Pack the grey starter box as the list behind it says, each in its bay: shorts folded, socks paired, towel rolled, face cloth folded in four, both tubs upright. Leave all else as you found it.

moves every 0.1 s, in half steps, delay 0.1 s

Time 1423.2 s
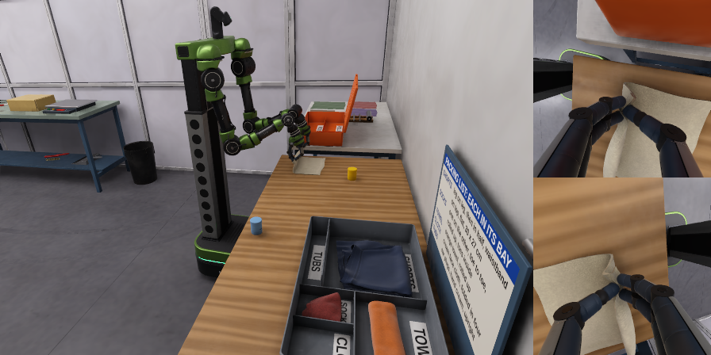C525 R535691720482598509408480535000t500488643i512502646m488502646e450662711 L550691767481598510597520485000t500509644i512497646m488496646e476663805

R556496481507500517500 L560496481503496518500
R556506481507500517500 L560508483503498518500
R556516481507500519500 L558516483503500518500
R554520481507500519500 L556520483503500520500
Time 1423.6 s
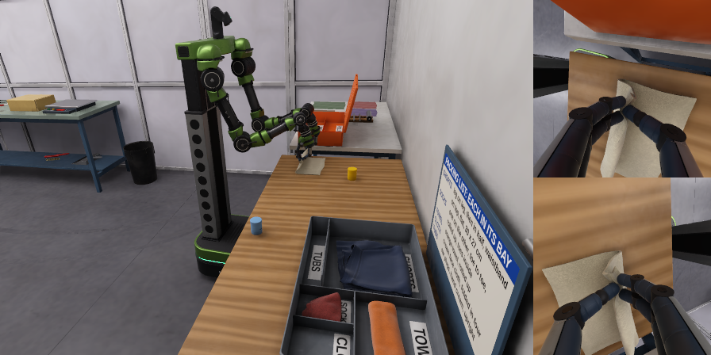C525 R545691717471595513411468534000t500488643i512502646m488502646e465657711 L560691764470595511594532487000t500509644i512497646m488496646e490659798

R552526482507500517500 L554524483503500518500
R548530482506500515500 L552530484503500518500
R544536483506500515500 L548534484500500516500
R542538485506500515500 L545538487500500516500
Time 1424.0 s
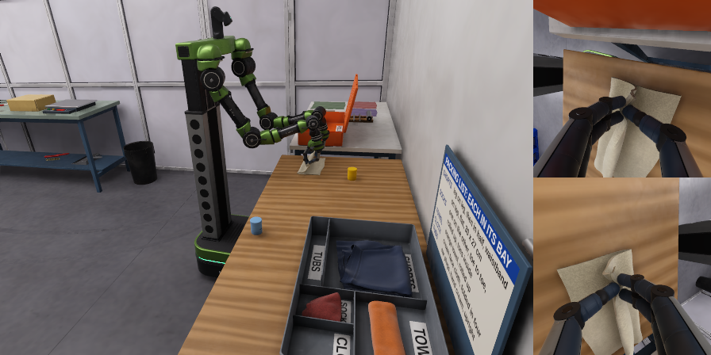C525 R555696714460590517416457532000t500488643i512502646m488502646e478650709 L570696760458590513589543488000t500509644i512496647m488496646e503652793

R536538486506502513500 L539538490502500514500
R531536489504500510500 L533538491502500512500
R523530490503500506500 L523530492501500508500
R515522494501500504500 L515522496
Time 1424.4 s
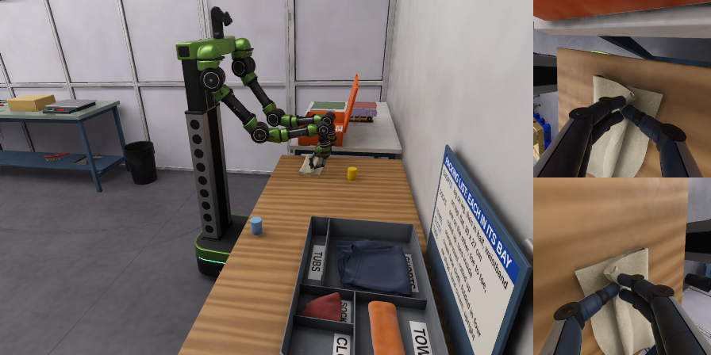C525 R561703711452586520420448530000t500488643i512502646m488502646e488643707 L577703758450585514585552488000t500509644i512496647m488496646e512646790

R508512497 L508512497500500502500
R502504500500500500500 L502504500
hold
hold
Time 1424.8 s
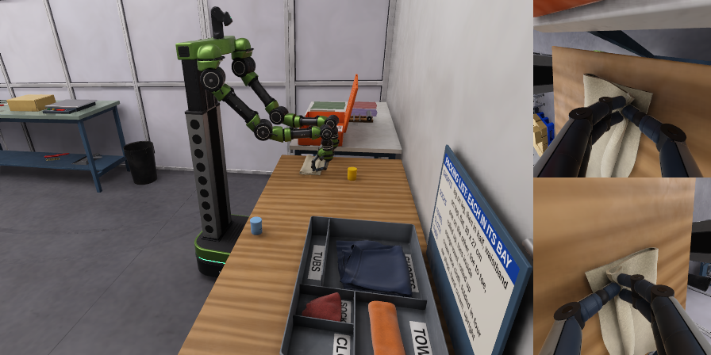C525 R563705711451585520421447530000t500488643i512502646m488502646e490641707 L579705758448584514584553488000t500509644i512496647m488496646e514644789

hold
hold
R500496498496500490500t500517492i500486492m500486492 L502496500498500488500t500482490i500516491m500514492
R504494497493500479500t500504498i500501497m500502498 L506494499496500476500t500496496i500500497m500499497
R506494497489500471500t500488502i500518500m500519501 L508494497495500470500t500514501i500482500m500482500
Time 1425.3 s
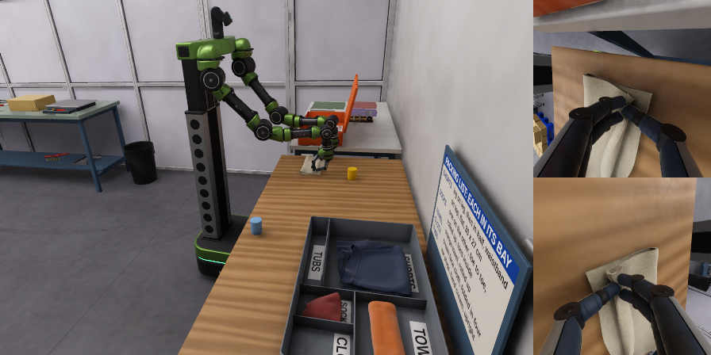C525 R564705711454587519419450531000t500488643i512502646m488502646e487644707 L579705758451586514586550488000t500509644i512496647m488496646e512646790

R506494497489500469500t500483502i500520500m500523500 L506494497495500468500t500520502i500481500m500480501
R508496497489500469500t500480503i500524501m500524501 L508496497495500468500t500522503i500475501m500476501
R508500497489500471500t500489501i500515500m500514500 L508498497495500468500t500512501i500486500m500487500
R508502497487500472500t500496500i500508500m500506500 L510500496495500468500t500504500i500493500m500494500
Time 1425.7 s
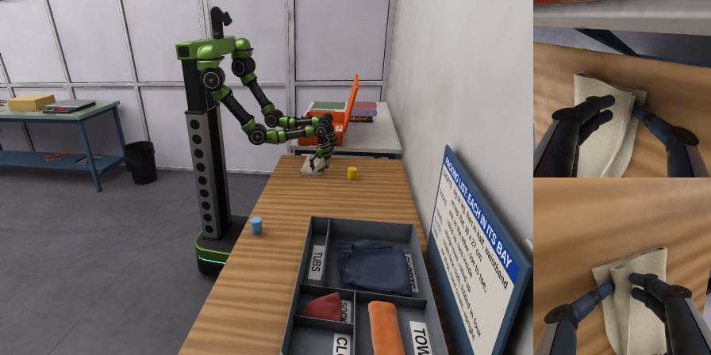C525 R566705710471595513411468533035t500472645i512524646m488525646e479650709 L581705757469594511594532487036t500528646i512475646m488474647e504652792

R508502497487500470500i500502500m500501500 L508502499497500468500i500499500
R508502497489500469500t500501500 L508502499497500468500t500499500
R508502497489500469500 L508504499495500468500m500501500
R508504497489500469500 L508504497495500468500
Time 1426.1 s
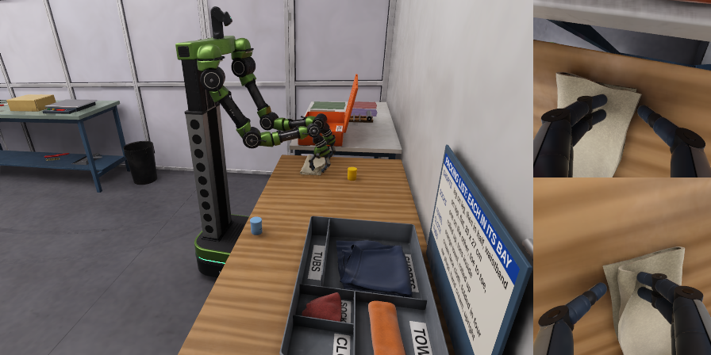C525 R568705709489599506407487535041t500470645i512528646m488528646e470654710 L584705757488599509598513486041t500530645i512472646m488471646e496656795

R508504499487500470500 L506506497495500468500
R506502499489500469500 L506502497495500466500
R506498497489500471500 L506498499495500468500
R511496494493500481500 L514496496497500478500
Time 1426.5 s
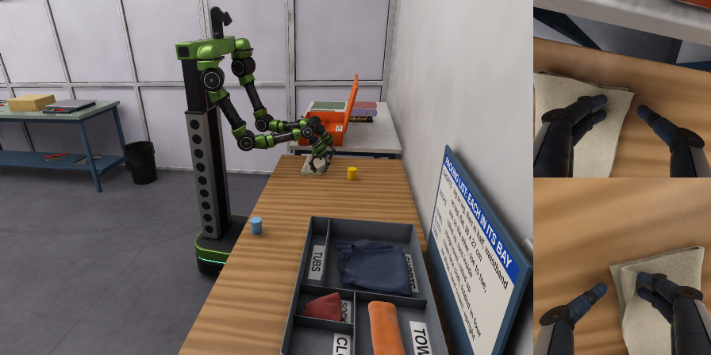C525 R570706708507600499407507535040t500471645i512528646m488528646e462658711 L586706756508600506599493486040t500529645i512472646m488472646e488659799

R521494493 L523494492
R529486491 L531486489
R531474489 L531474491
R519452493500500502500 L519450493501500504500
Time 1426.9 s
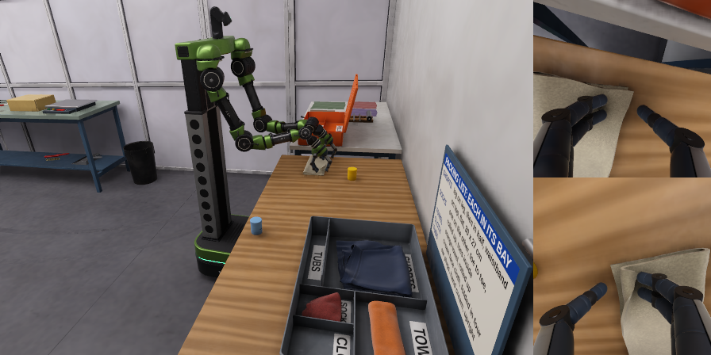C525 R574704707513599497407513535040t500471645i512528646m488528646e465657710 L590705755514599505598486486040t500529645i512472646m488472646e491658797

R506434497503500506500 L504434499501500506500
R496446501 L496444501501500506500
R496470501
hold
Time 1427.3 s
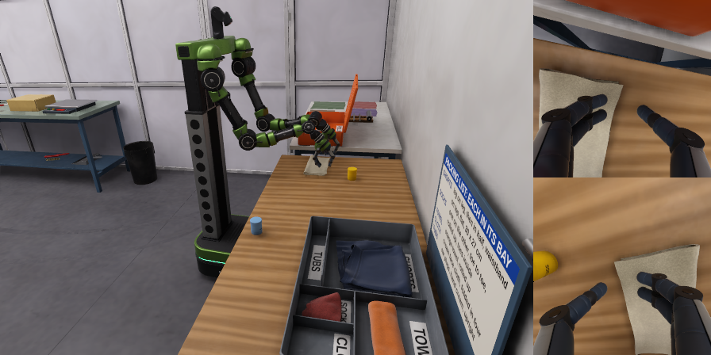C525 R575696706511599498407511535040t500471645i512528646m488528646e468656710 L592695754512599505598489486040t500529645i512472646m488472646e493657796

L500498500
hold
hold
L498496500
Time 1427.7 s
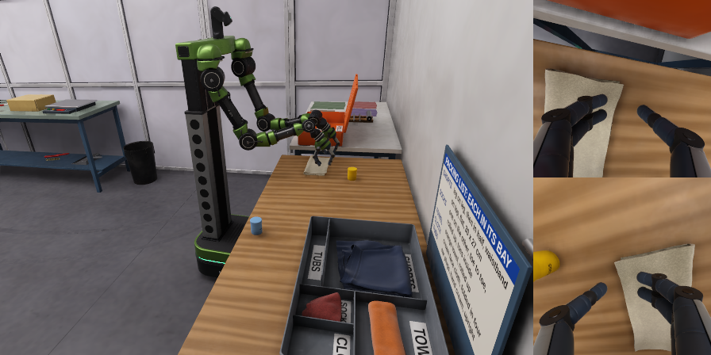C525 R576695706510599498407510535040t500471645i512528646m488528646e468655710 L592695755511599505599490486040t500529645i512472646m488472646e494657796

R496490501e502490500 L498488500e502490500
R498474500e504474499 L498474500e502474500
R498456500e504458499 L498456500e502458498
R498442500e506448499 L498442500e504450497
